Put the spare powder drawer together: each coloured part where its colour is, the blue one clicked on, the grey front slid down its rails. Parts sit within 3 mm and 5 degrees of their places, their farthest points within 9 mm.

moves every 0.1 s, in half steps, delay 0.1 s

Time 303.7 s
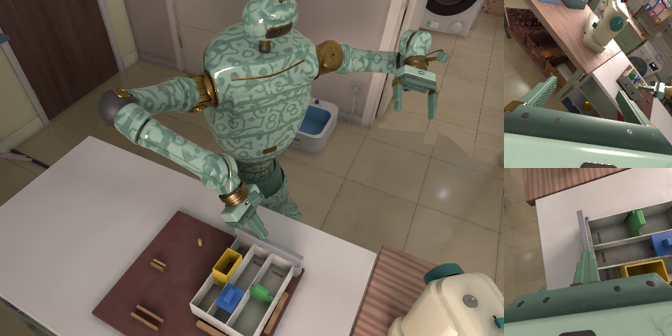C546 R506706381550581470448500414000e417639431 L615669455490553416407465488110e639686553

R483432540500500500535
R474438557e455488539
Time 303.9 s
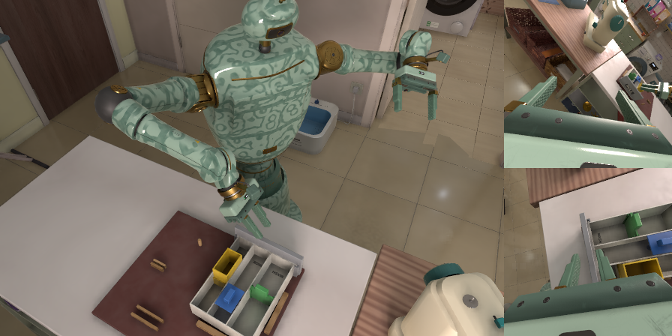C546 R506700383550581470448500414040e416638432 L615669455490553416407465488110e639686553

R475452555e457498533
R479468543
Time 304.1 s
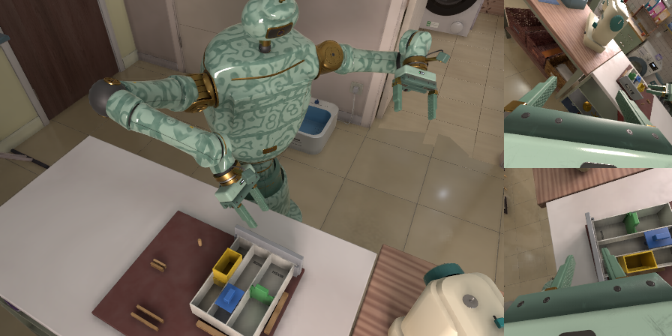C546 R502692390551581470448500414050e409636438 L615669455490553416407465488110e639686553

R489484524
R497496507
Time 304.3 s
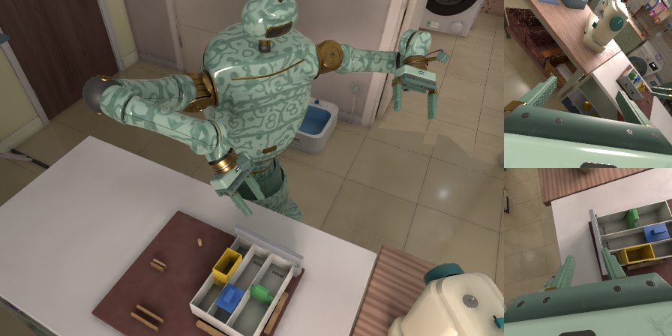C546 R500689394551581470448500414050e406636440 L615669455490553416407465488110e639686553

hold
hold
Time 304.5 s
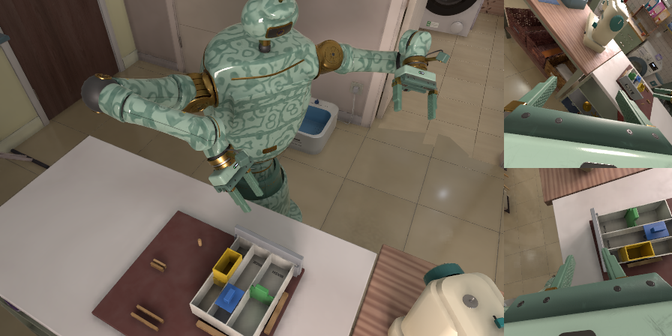C546 R500689395550581470448500414050e407636440 L615669455490553416407465488110e639686553

hold
hold
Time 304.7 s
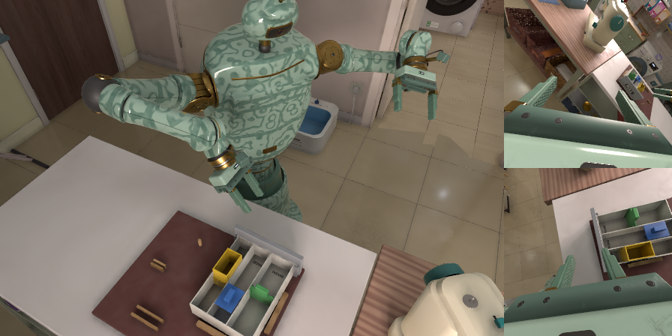C546 R500689395550581470448500414050e407636440 L615669455490553416407465488110e639686553

hold
hold
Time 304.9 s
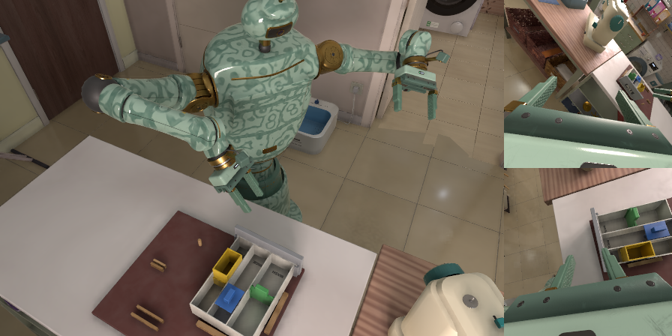C546 R500689395550581470448500414050e407636440 L615669455490553416407465488110e639686553

hold
hold
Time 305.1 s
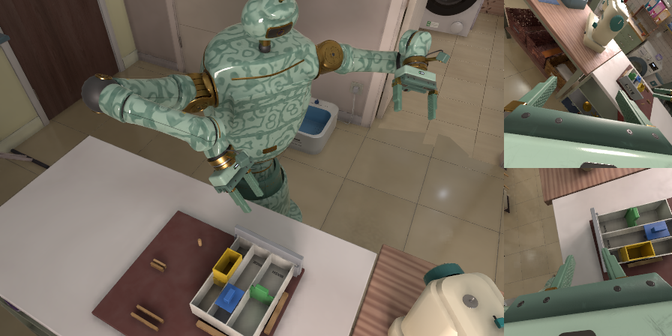C546 R500689395550581470448500414050e407636440 L615669455490553416407465488110e639686553

hold
hold
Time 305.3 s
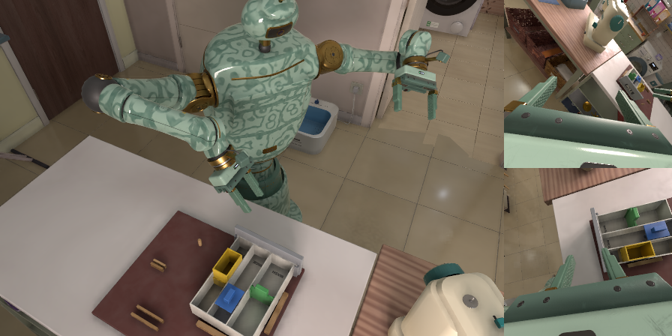C546 R500689395550581470448500414050e407636440 L615669455490553416407465488110e639686553

done
